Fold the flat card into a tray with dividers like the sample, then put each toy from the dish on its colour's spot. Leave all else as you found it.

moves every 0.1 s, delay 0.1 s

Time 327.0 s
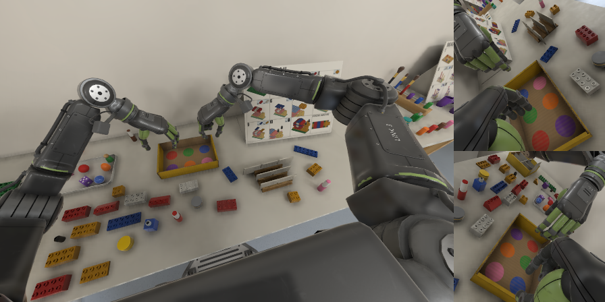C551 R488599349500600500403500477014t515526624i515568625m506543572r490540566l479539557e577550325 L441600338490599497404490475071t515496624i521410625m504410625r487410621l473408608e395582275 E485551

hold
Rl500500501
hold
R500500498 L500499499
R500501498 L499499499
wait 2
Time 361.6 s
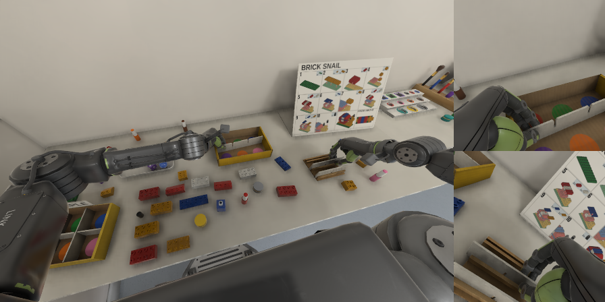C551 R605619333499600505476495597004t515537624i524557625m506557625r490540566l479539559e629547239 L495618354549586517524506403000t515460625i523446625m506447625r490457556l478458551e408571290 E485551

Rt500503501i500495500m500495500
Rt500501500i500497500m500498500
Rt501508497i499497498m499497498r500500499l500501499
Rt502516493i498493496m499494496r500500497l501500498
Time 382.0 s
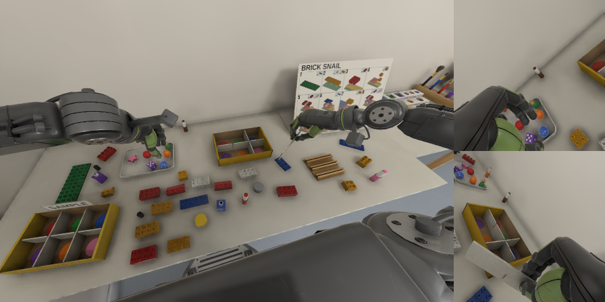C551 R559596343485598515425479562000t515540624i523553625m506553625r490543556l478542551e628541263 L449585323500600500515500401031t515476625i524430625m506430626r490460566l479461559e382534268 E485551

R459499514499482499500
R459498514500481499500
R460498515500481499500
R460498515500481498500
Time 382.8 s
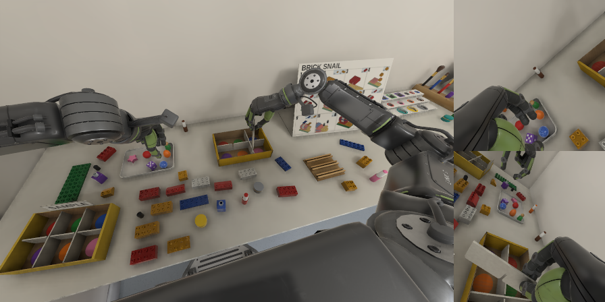C551 R525596357483598503402483511000t515540624i523553625m506553625r490543556l478542551e607568303 L449585323500600500515500401031t515476625i524430625m506430626r490460566l479461559e382534268 E485551

R462504512500482498500
R471512509500485499500
R481519506500489500500
R491520502
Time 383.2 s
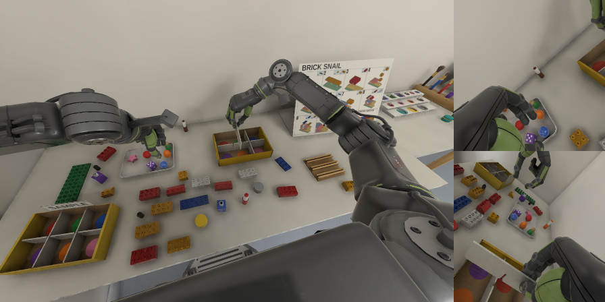C551 R510599362485599498402485485000t515540624i523553625m506553625r490543556l478542551e588572317 L449585322500600500515500401031t515476625i524430625m506430626r490460566l479461559e382534268 E485551

R498517500
R501509499
R500502499
hold
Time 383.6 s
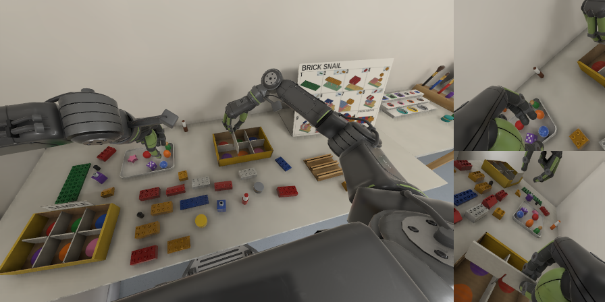C551 R507606363485599497403484480000t515540624i523553625m506553625r490543556l478542551e584575318 L449585322500600500515500401031t515476625i524430625m506430626r490460566l479461559e382534268 E485551

hold
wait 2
R501498498
hold
R501499498
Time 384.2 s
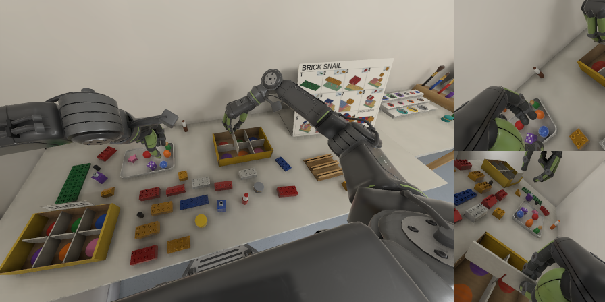C551 R507606363485599497403484480000t515540624i523553625m506553625r490543556l478542551e585575318 L449585322500600500515500401031t515476625i524430625m506430626r490460566l479461559e382534268 E485551

R500499498500499499500
hold
R500499499500500500500
R500500499
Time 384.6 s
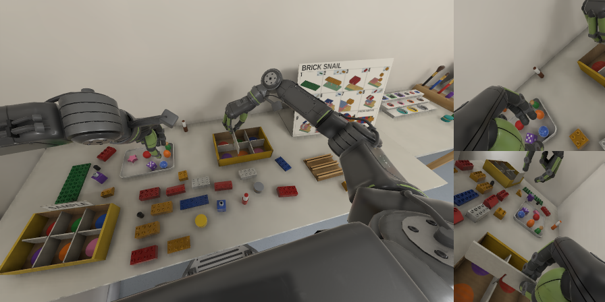C551 R507606363485599497403485480000t515540624i523553625m506553625r490543556l478542551e584575318 L449585322500600500515500401031t515476625i524430625m506430626r490460566l479461559e382534268 E485551

R500502499499500502500
R500503499
R500502499
hold
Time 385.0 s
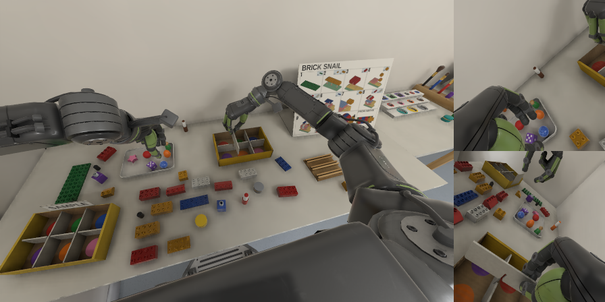C551 R507607363484599496404483480000t515540624i523553625m506553625r490543556l478542551e585576317 L449585322500600500515500401031t515476625i524430625m506430626r490460566l479461559e382534268 E485551

hold
hold
R500500499
R500502499
R500504499
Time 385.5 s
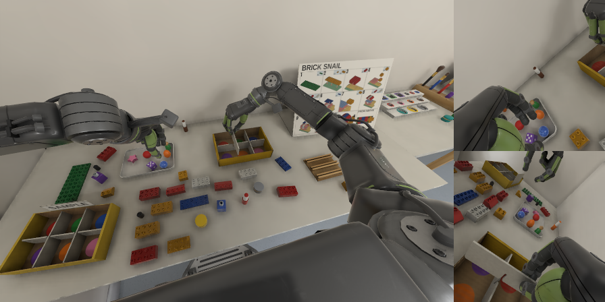C551 R507608363484599496404483480000t515540624i523553625m506553625r490543556l478542551e585576317 L449585322500600500515500401031t515476625i524430625m506430626r490460566l479461559e382534268 E485551

R500505499
R500505499
R500504499
R500504499e500499500
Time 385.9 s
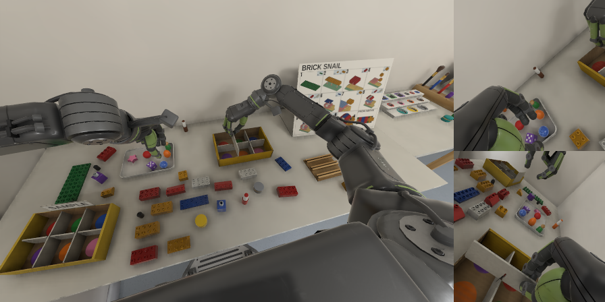C551 R508610363484599496404483480000t515540624i523553625m506553625r490543556l478542551e584577317 L449585322500600500515500401031t515476625i524430625m506430626r490460566l479461559e382534268 E485551

R499505499
R500504499
R500505499
R500504499
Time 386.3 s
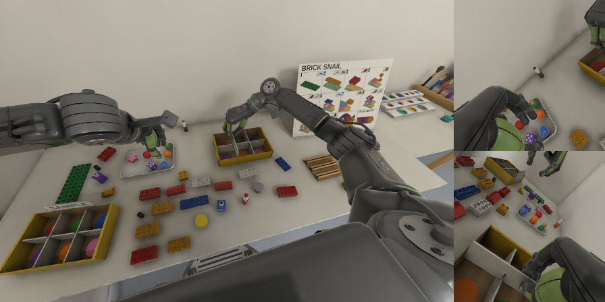C551 R507613362484599496404483480000t515540624i523553625m506553625r490543556l478542551e585578317 L449585322500600500515500401031t515476625i524430625m506430626r490460566l479461559e382534268 E485551

R500504499
R500504499
R500505499
R500505499
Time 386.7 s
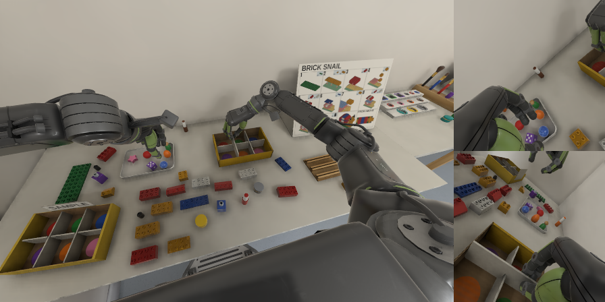C551 R508616363484599496404483480000t515540624i523553625m506553625r490543556l478542551e584579316 L449585322500600500515500401031t515476625i524430625m506430626r490460566l479461559e382534268 E485551

R500504499
R500504499
R500505499
R500505499
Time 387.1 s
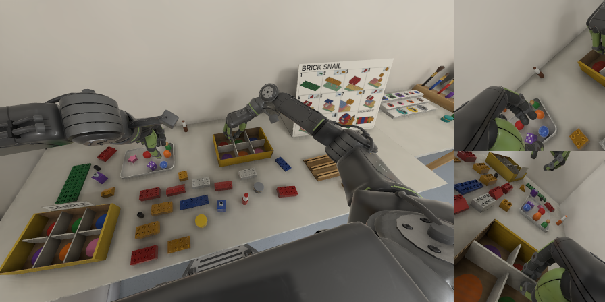C551 R507618363484599496404483480000t515540624i523553625m506553625r490543556l478542551e584580316 L449585322500600500515500401031t515476625i524430625m506430626r490460566l479461559e382534268 E485551

R500505499
R500504499
R500503499
hold
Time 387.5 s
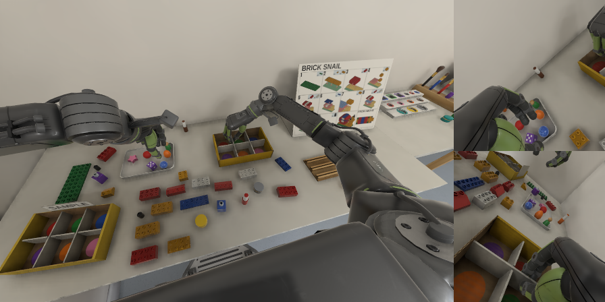C551 R508621363484599496404483480000t515540624i523553625m506553625r490543556l478542551e584581315 L449585322500600500515500401031t515476625i524430625m506430626r490460566l479461559e382534268 E485551

hold
R500498499t502514495i499492497m499493497
Rt501505498i500497499m500498499
Rt500499500i500501500m500501500
Rt500497500i500503500m500503500
Rt500496500i500505500m500505500
Rt500494500i500508500m500507500r500498503l500499501
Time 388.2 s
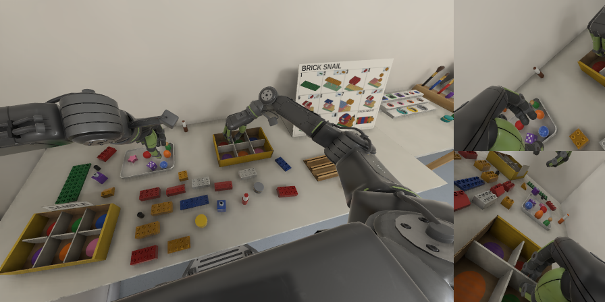C551 R508621362484599496404483480002t515538624i523555626m506555625r490543556l478542551e584581315 L449585322500600500515500401031t515476625i524430625m506430626r490460566l479461559e382534268 E485551

Rt500496500i500506500r500497504l501498505
Ri500503500m500503500r500499505l500499504
Rr500499503l500499503
Rr500500502l500500502
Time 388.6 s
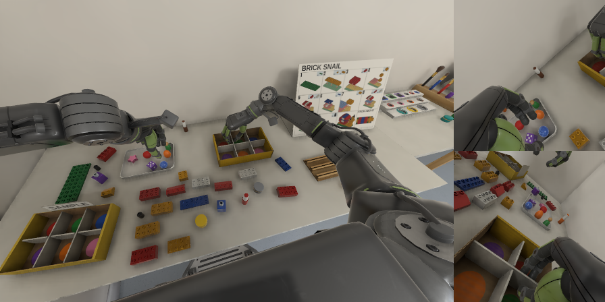C551 R508620362484599496404483480013t515533624i523562625m506561625r490541560l479540555e584581315 L449585322500600500515500401031t515476625i524430625m506430626r490460566l479461559e382534268 E485551

Rr500500502
R500498499r500500502l501500502
R500495499r500500502
R500490499r500500502l500500502
R500485498r500500502
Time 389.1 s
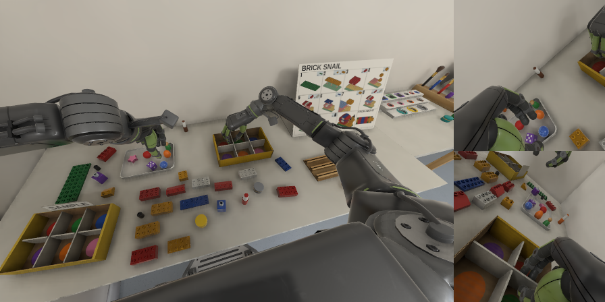C551 R508620362484599496404483480013t515533624i524561625m506561625r490541563l479540557e584581315 L449585322500600500515500401031t515476625i524430625m506430626r490460566l479461559e382534268 E485551

R500481498r500500502
R499482499500502499500
R499484499500503498500l501499501
R500483499500504498500
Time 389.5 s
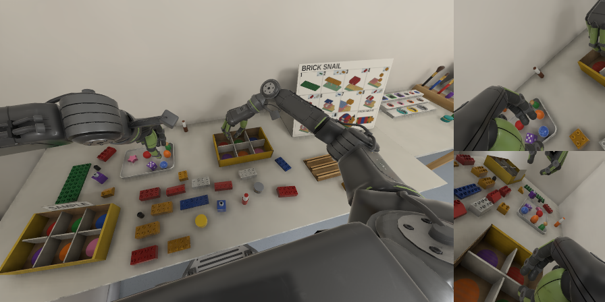C551 R507612362485599496403484482013t515533624i524561625m506561625r490541566l478540559e585577316 L449585322500600500515500401031t515476625i524430625m506430626r490460566l479461559e382534268 E485551

R500481498500504498500t500493501i500506500m500507500
R501478495500504497500t500481501i500518500m500518500e506488501
R502476491500504497500t500470500i500528500m500525500e509486500
R504478486501504498500t500467500i500535500m500530501
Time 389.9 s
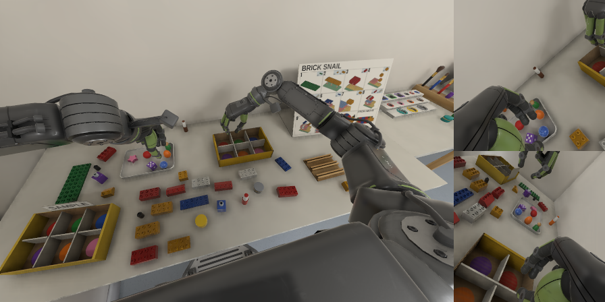C551 R508605362488599497402487487026t515527625i524568626m506568625r490541566l479539560e587574317 L449585322500600500515500401031t515476625i524430625m506430626r490460566l479461559e382534268 E485551

R506482481500504498500t501475499i500526499m500529500
R507487477500504498500t500482498
R507491475500504498500i500505498
R507493474500504498500
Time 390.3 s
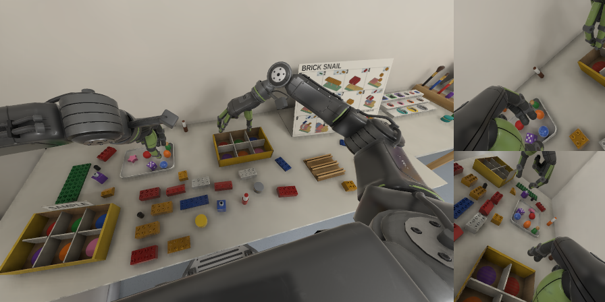C551 R510597354491600498401491493095t515492624i524601626m506603626r490541566l479539560e593570314 L449585322500600500515500401031t515476625i524430625m506430626r490460566l479461559e382534268 E485551

R507494473500504498500
R507494474500504498500
R508494475500504498500
R507494476500504498500
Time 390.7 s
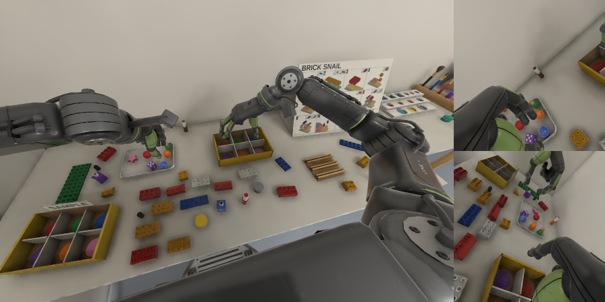C551 R513595343494600499400494500096t515488623i523601626m506606626r490541566l479539560e601568309 L449585322500600500515500401031t515476625i524430625m506430626r490460566l479461559e382534268 E485551

R506495478500504498500
R505496481499504497500
R504496484499504497500
R503497487500504498500
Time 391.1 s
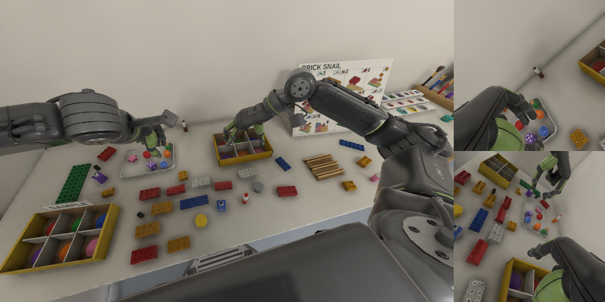C551 R516593333498600499400498507096t515488623i523601626m506606626r490541566l479539560e606565305 L449585323500600500515500401031t515476625i524430625m506430626r490460566l479461559e382534268 E485551

R502497489500503498500
R502498493500502499500
hold
hold
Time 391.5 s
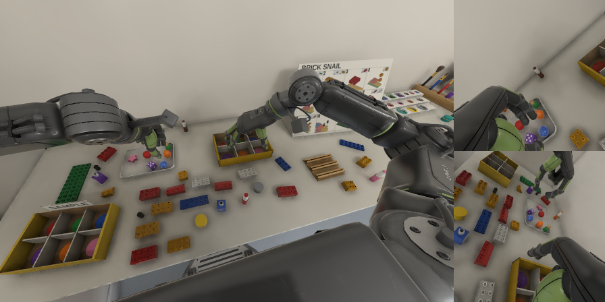C551 R517592330500600500401500511096t515488623i523601626m506606626r490541566l479539560e608564304 L449585323500600500515500401031t515476625i524430625m506430626r490460566l479461559e382534268 E485551

hold
hold
B500499499
B500493495
B501482487
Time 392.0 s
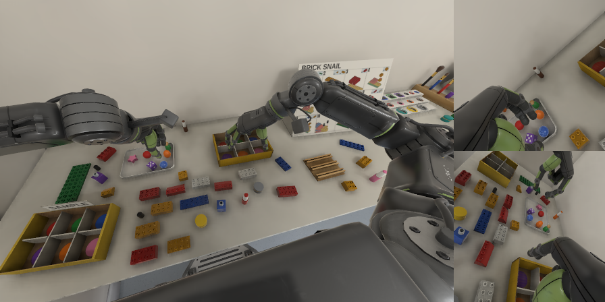C551 R517592330500600500401500511096t515488623i523601626m506606626r490541566l479539560e608564304 L449585323500600500515500401031t515476625i524430625m506430626r490460566l479461559e382534268 E485551

B502469477
B502457469
B501449464
B501446461
